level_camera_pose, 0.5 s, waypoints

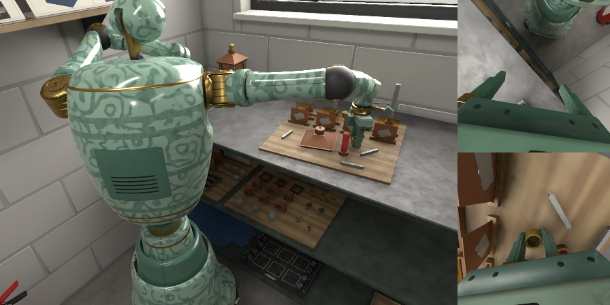R 435 610 975, 0 100 -1, -3 -1 -100, 31. L -201 508 1131, 1 100 0, -100 1 1, 110. Base. Camera 1497, -3 54 84, 100 6 0
R609653494500600499497499400031 L450627533501600500400501501110 B500500500

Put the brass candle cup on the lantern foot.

R608639495501600499511499401000
